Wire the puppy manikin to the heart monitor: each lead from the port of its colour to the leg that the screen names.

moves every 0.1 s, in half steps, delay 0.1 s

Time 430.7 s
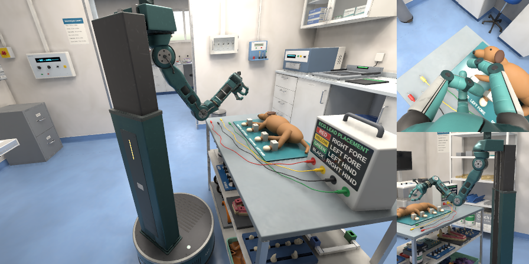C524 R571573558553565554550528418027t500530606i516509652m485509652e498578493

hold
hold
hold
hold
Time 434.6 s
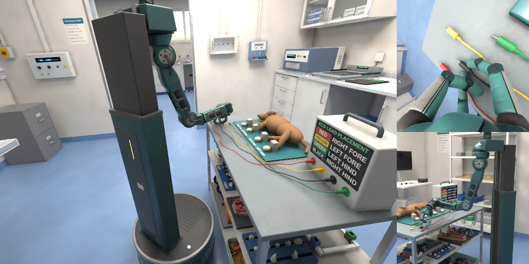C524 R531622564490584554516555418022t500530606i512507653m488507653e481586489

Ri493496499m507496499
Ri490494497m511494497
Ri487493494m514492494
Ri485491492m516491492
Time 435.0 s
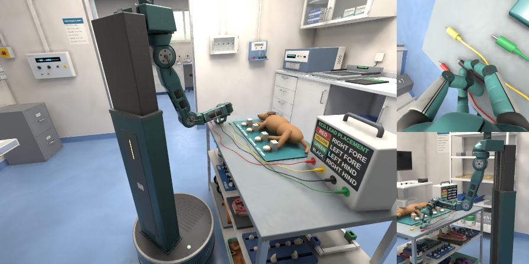C524 R531622564490584554516555418018t500530606i510506655m490506655e481586489

Rt500500499i484491490m516491490
Rm515492491
hold
hold
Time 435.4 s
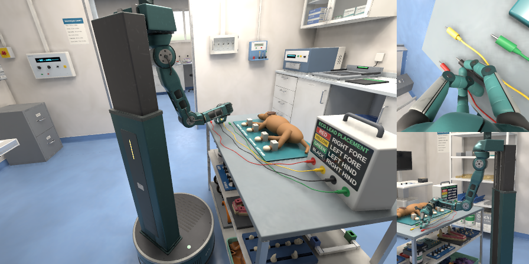C524 R531622564490584554516555418017t500530605i510506654m491505655e481586489

hold
R499492502
R499480502
R500464500
R500454500
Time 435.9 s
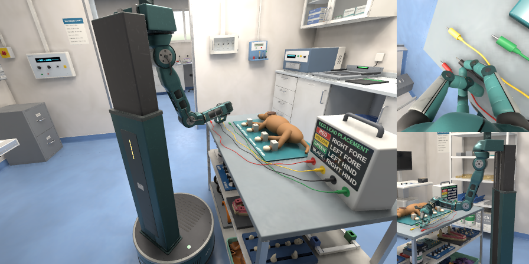C524 R531619564490584554516554418017t500530606i510506654m491505655e481586489

R500468500
R500488500
hold
hold
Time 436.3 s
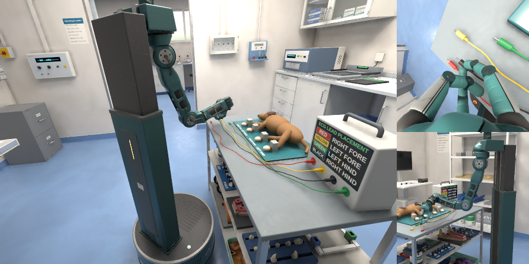C524 R531613564490584554516554418017t500530605i510506654m491505655e481586489

R506490490494502495500
R514478478488502490500
R520472467482504482500
R527472460475506476500
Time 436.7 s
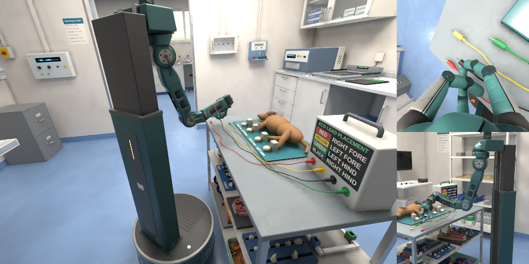C524 R533610560496587548518548414017t500530605i510506654m491505655e482586489

R531474455474506475500
R534474451471506475500
R536478449471508475500
R536480452471508475500
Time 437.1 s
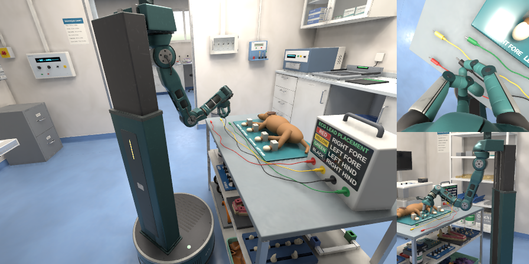C524 R541605549515594529520526406017t500529606i510506654m491505655e483585490

R539482452470508477500
R540484450470508480500
R540488450470510480500
R543490450467510480500
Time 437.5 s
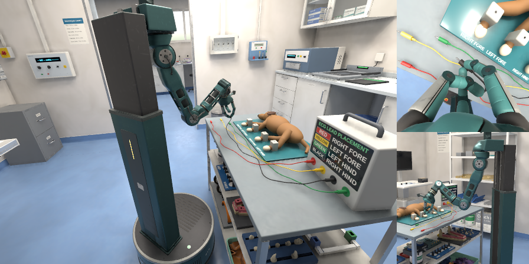C524 R550601538532594507516501401017t500530605i510506654m491505655e486584492

R544490451467510483500
R546492450466510484500
R548496447465510486500
R550498445465510489500
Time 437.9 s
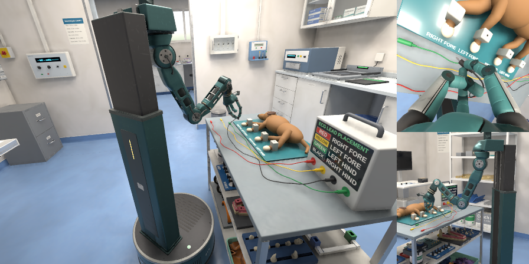C524 R560599525544588481507475403017t500530606i510506654m491505655e489582495

R552498442465510491500
R554500443464510496500
R554502443465510501500
R554502443464508506500
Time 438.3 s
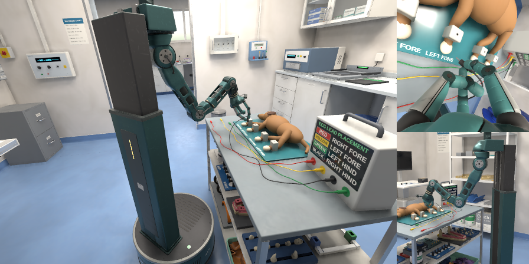C524 R572599512545577455498450413017t500530605i510506654m491505655e496578497

R551504446465506510500
R547504448466506515500
R543504450467502520500
R538506456471500522500
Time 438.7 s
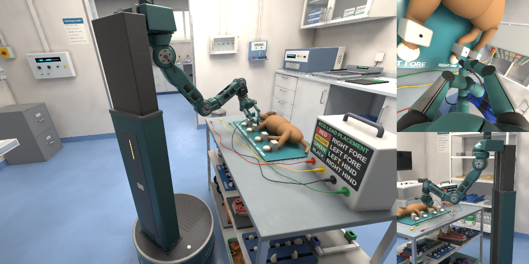C524 R583599499535566433501429430017t500530605i510506654m491505655e508570500

R530510462472498523500
R520512470475498523500
R511512484483498517500
R505508494491498508500
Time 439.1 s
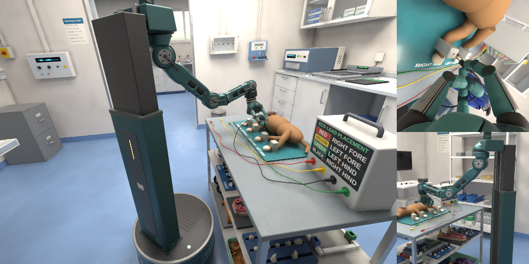C524 R589601491525556421515417446017t500529606i510506654m491505655e517562502

R498506499496498505500
hold
R500500500
hold
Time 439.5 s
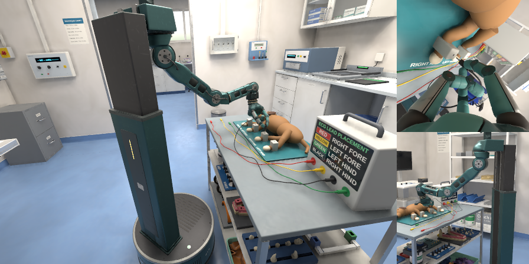C524 R589602491525554420518416449017t500530605i510506654m491505655e517561503

hold
R500504503501500498500
R500508503504502498500
R500508503
R500504500500500500500
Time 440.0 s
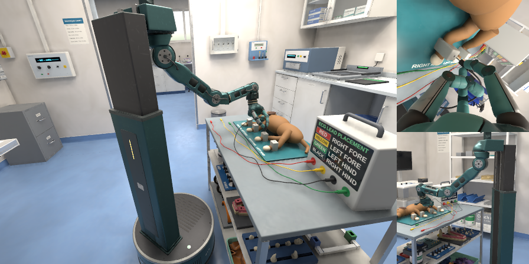C524 R589603491524556420517417447017t500529606i510506654m491505655e517561502

R500504500
R500506500
R500506500
R500504500
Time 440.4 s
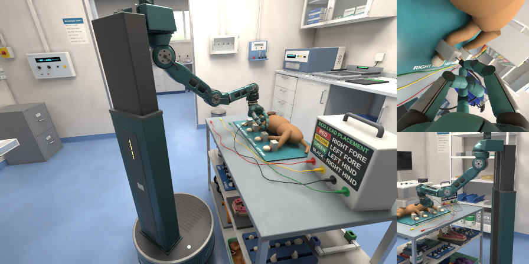C524 R589605491525555420517417447017t500530605i510506654m491505655e517561502

R500504500
R500506500
R500506500
R500508500
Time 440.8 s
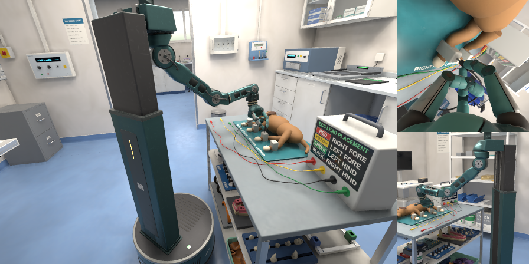C524 R589605491525555420517417447017t500530605i510506654m491505655e517561502

R500510500
hold
R500508500
hold
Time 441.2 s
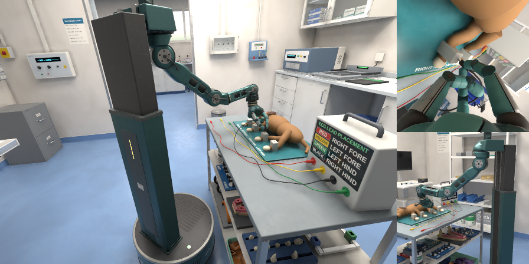C524 R589606491525555420516416448017t500530605i509505654m491505655e517561503

hold
hold
Ri506503501m494503501
Rt500500501i510506500m490506500
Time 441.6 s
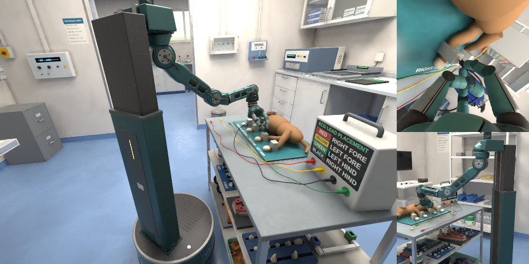C524 R589606491525555420517417447017t500530605i509505654m491505655e517561503

Ri509505499m491505499
Ri507504500m493504500
Ri501501499m499501499
Rt500500498
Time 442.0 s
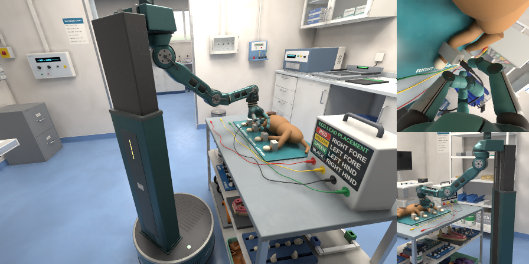C524 R589607491525555420517417447031t500530606i518511654m482511654e517561502

hold
Rm501500499
hold
Rt500500501
hold
Rt500500502
R500498497
R503484490498500499500
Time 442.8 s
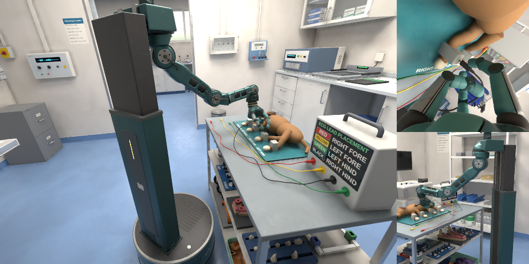C524 R589606491525555420517417447029t500530606i518510653m483510653e517561502

R507472482
R506480487
R502492494
hold
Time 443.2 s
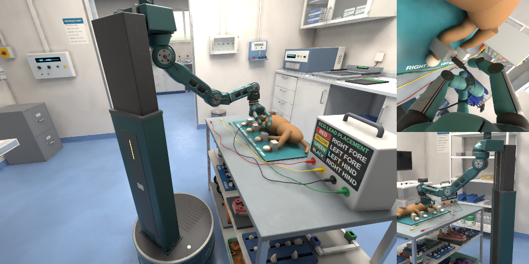C524 R590603488525555420517416448029t500530607i518510653m483510653e518561501

hold
Ri491495500m509495500
Ri489494499m511494499
Ri489494498m510494498
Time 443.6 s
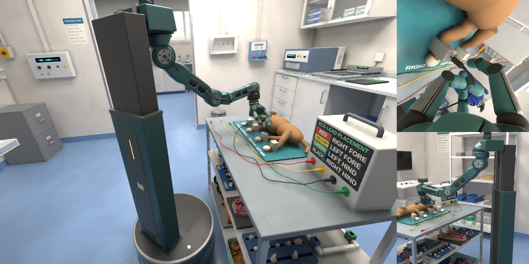C524 R590603488525555420517416448021t500530607i512507653m489506653e518561501

hold
Ri492495496m508496497
Ri488493494m511494495
Rt500500499i485491491m514492492
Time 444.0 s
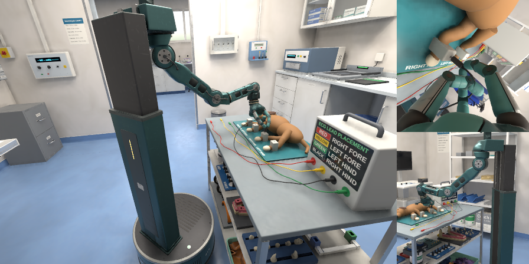C524 R590602488525555420516416448017t500530607i509505653m491505653e518561501

Rt500500498i483490489m516491490
Ri482489488m518490488
hold
hold
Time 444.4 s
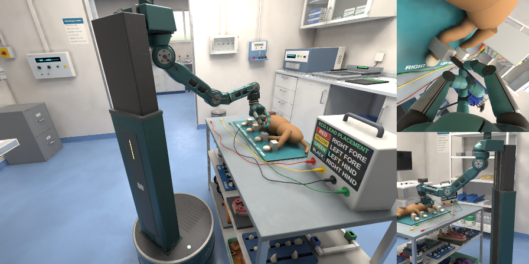C524 R590602488525555420516416448016t500530605i508505653m492505652e518561501

hold
R499502502
R497504503
R497506503
R499510502
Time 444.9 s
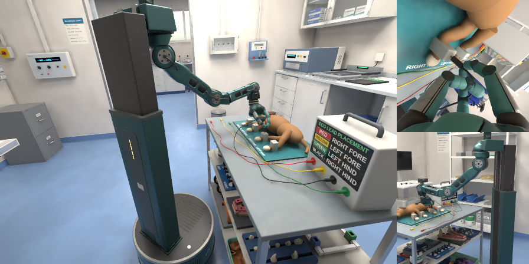C524 R590602489525555420516416448016t500530605i508505653m492505652e517561502

R500514500
R500516500
R498520499
R498522499
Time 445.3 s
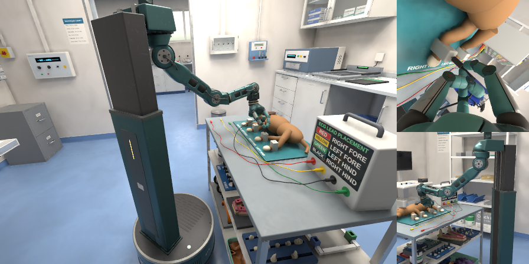C524 R590603489525554420516416448016t500530605i509505653m492505652e517561502

R498526499t500500501i496498498m503498499
R498528499i494496496m505497497
R498526499t500500502i491495495m508495496
Ri488493492m512493494
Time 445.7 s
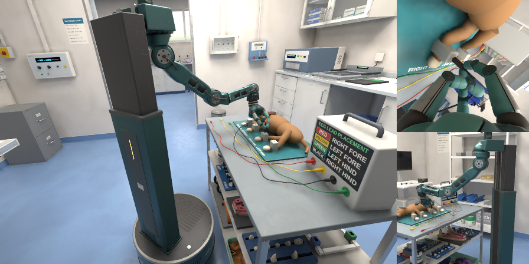C524 R590604489526554420515416449017t500530606i509505653m491505652e517561502

R498524499i485491491m515492493
Ri484491490
hold
hold
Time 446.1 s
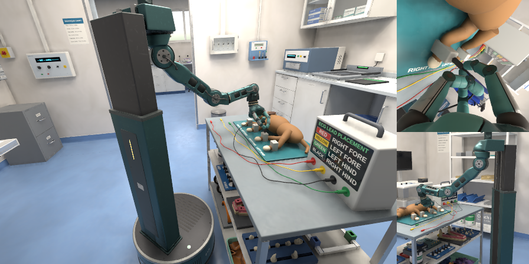C524 R590604489526554420515416449016t500530607i508505652m491505653e517561502

R499514502
R499504502
R500502500
hold
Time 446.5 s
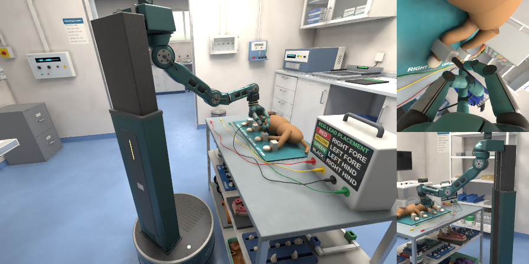C524 R590604489525554420516416448016t500530607i508505652m491505653e517561502

hold
R497504503
R496506505
R497510503
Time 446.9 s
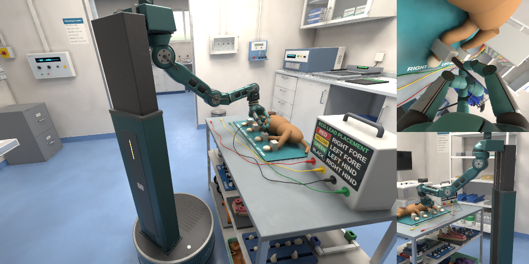C524 R590604489525554420516416448016t500530607i508505652m491505653e517561502

R497512503
R497516503
R499520504
R499524504
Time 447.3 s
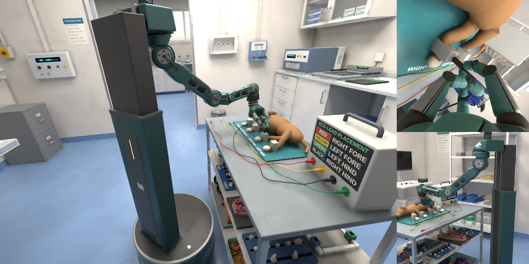C524 R590604489525554420515416448016t500530607i508505652m491505653e517561502

R497528503
hold
hold
hold
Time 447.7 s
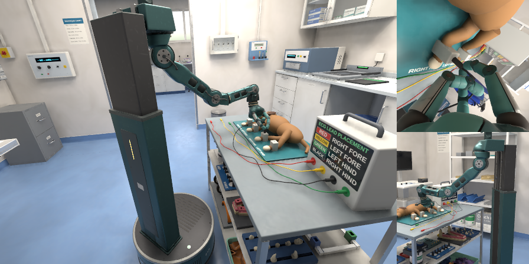C524 R590605489525554419515416449017t500530607i508505652m491505653e517561502

R497510503
R497500503
R499498504
hold
hold
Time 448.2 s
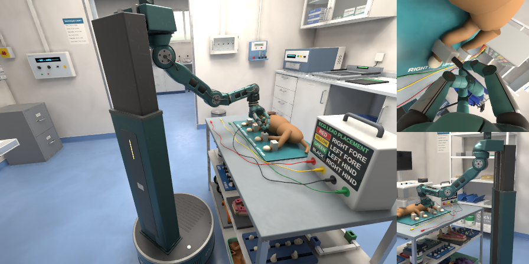C524 R590605489525554420516416448016t500530607i508505652m491505654e517562501

Rt500499498i508504500m494504500
Rt500500499i509505499m491505499
Ri509505499m491505499
Rt500500501i507504500m493504500
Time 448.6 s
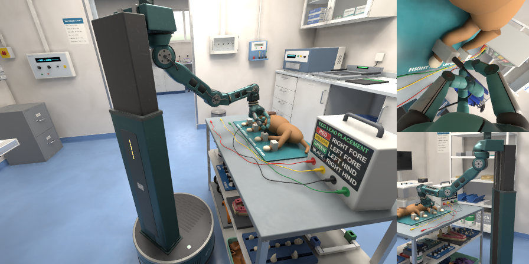C524 R590605489525555420517416448024t500529606i514508651m486508653e517562502

Ri501501501m499501500
Ri499499501m502499500
hold
hold
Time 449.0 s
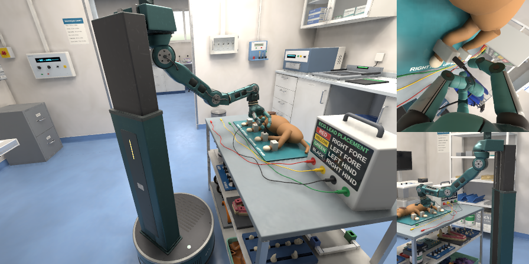C524 R590604489525555420517416448029t500529606i517510652m483510653e517561502

hold
R495494512507502498500
R494488526515504495500
R491484545525506492500
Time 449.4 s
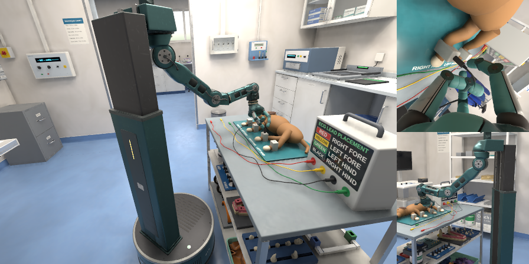C524 R589603492525559423514419443027t500529606i516509652m484509653e516562502

R488480561532506490500
R484478568535506490500
R483482569535504490500
R480486570536502492500
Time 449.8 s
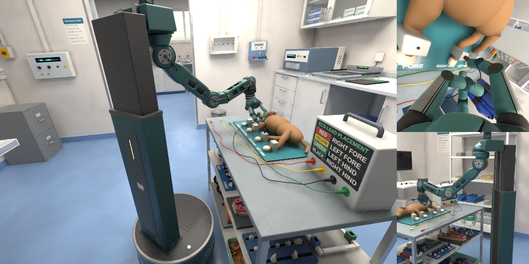C524 R586599507527574439506435424027t500529606i516509652m484509653e514564503

R474490570538502493500
R471492570536500494500
R470498569535498496500
R468500565535498499500
